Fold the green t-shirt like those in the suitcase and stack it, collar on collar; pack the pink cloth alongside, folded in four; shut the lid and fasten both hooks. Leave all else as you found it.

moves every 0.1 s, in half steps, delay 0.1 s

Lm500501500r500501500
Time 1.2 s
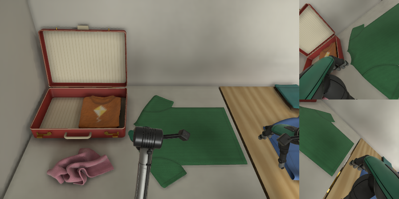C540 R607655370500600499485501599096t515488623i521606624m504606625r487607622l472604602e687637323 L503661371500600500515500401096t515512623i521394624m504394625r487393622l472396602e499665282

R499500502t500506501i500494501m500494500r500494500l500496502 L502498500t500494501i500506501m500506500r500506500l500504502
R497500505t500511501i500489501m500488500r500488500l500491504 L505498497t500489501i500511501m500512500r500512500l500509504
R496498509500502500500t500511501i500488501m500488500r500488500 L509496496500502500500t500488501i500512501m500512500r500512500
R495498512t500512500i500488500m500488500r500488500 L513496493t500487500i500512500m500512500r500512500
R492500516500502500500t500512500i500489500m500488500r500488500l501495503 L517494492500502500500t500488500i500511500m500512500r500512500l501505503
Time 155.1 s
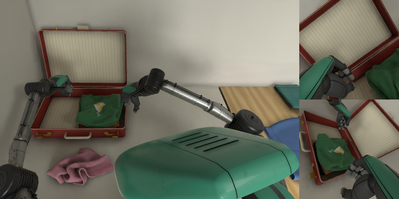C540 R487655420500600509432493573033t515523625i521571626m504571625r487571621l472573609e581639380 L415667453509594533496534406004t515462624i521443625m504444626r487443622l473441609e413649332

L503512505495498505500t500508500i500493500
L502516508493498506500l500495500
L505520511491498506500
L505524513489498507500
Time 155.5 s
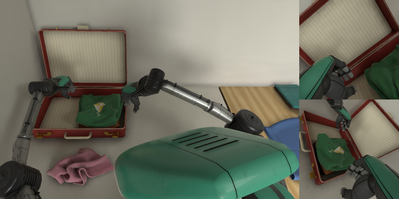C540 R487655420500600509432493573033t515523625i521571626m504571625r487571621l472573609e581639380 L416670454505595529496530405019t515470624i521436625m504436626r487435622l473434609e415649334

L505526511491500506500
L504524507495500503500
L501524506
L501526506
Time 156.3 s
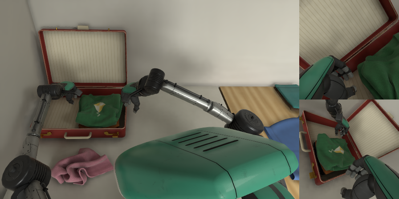C540 R487655420500600509432493573033t515523625i521571626m504571625r487571621l472573609e581639380 L417681457502597524496524403020t515471624i521436625m504436626r487435622l473434609e420649339

L510504500
L515502501
L516500500
L516498500
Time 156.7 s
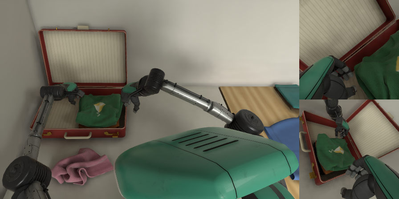C540 R487655420500600509432493573033t515523625i521571626m504571625r487571621l472573609e581639380 L419682458502597524496524403020t515471624i521436625m504436626r487435622l473434609e420650339

L516498500
L516500500
L514500499
L510498500
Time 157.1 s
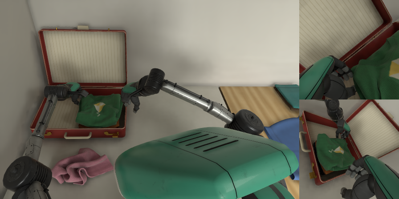C540 R487655420500600509432493573033t515523625i521571626m504571625r487571621l472573609e581639380 L423682458502597524496524403020t515471624i521436625m504436626r487435622l473434609e420650339

L508498500
L506498501
L504498499
hold
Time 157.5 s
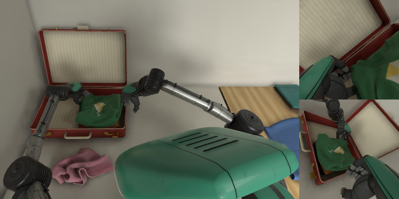C540 R487655420500600509432493573033t515523625i521571626m504571625r487571621l472573609e581639380 L424681458502597524496524403020t515471624i521436625m504436626r487435622l473434609e420651339

hold
hold
L491498498
L480496494
L475490492
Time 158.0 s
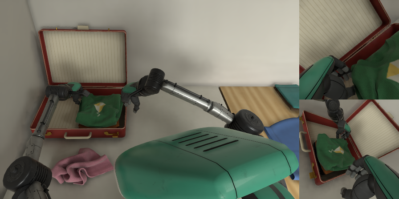C540 R487655420500600509432493573033t515523625i521571626m504571625r487571621l472573609e581639380 L423681458502597524496524403020t515471624i521436625m504436626r487435622l473434609e420650339

L477482489
L484466485
L489454480500500502500
L494446477
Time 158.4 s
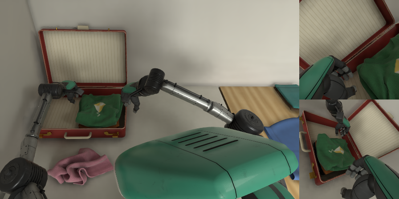C540 R487655420500600509432493573033t515523625i521571626m504571625r487571621l472573609e581639380 L419676455502597524496524403020t515471624i521436625m504436626r487435622l473434609e418649337

L498446474
L503452470498500500500
L507460470496502499500
L511464469492506500500e487480489
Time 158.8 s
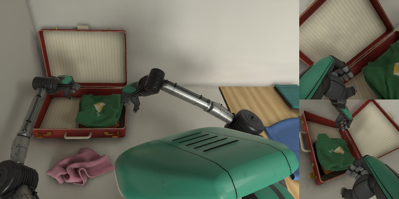C540 R487655420500600509432493573033t515523625i521571626m504571625r487571621l472573609e581639380 L419666449501597524495524403020t515471624i521436625m504436626r487435622l473434609e413647334

L516466465488510501500e490476492
L522470462484512502500
L528474460482514502500
L530476462480514503500
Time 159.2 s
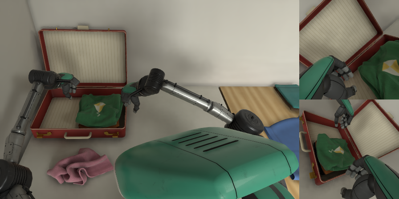C540 R487655420500600509432493573033t515523625i521571626m504571625r487571621l472573609e581639380 L423659442501599515489515402020t515471624i521436625m504436626r487435622l473434609e411643332

L528480464480514503500
L524488472484512502500
L516492480488508501500
L508494490492504502500
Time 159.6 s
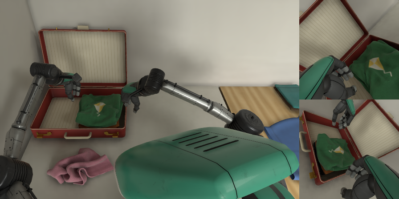C540 R487655420500600509432493573033t515523625i521571626m504571625r487571621l472573609e581639380 L428656434500600502479502402020t515471624i521436625m504436626r487435622l473434609e412639333

hold
hold
hold
B497497498
B489489494
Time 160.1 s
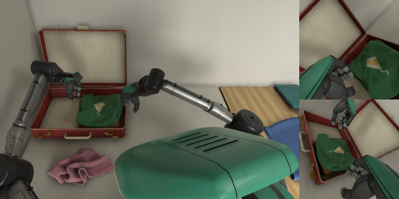C540 R487655420500600509432493573033t515523625i521571626m504571625r487571621l472573609e581639380 L429655434500600500478500402020t515471624i521436625m504436626r487435622l473434609e412639333

B479479489
B472472484
L511490493 B470469482
B473472484
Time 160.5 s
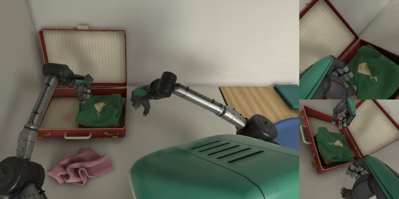C540 R501656415500600508435494576033t515523625i521571626m504571625r487571621l472573609e594639372 L443656431500600500475500403020t515471624i521436625m504436626r487435622l473434609e424639331

B480480489
hold
hold
hold
